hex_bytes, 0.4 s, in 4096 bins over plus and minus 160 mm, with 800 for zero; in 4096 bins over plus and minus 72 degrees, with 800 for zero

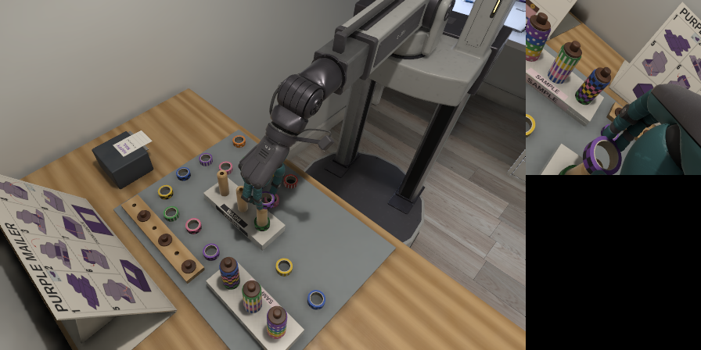R -3 645 476, 1 100 0, -72 0 -69, 30, tips 16 25 122, 24 71 123, 6 69 123, -8 28 65, -17 31 57. Base. Camera 805, -1 77 64, 100 1 0

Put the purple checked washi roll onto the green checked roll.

7A48087E57F47FB7EFD588008008007FF7F080080080080080180C7F9800800800800800800
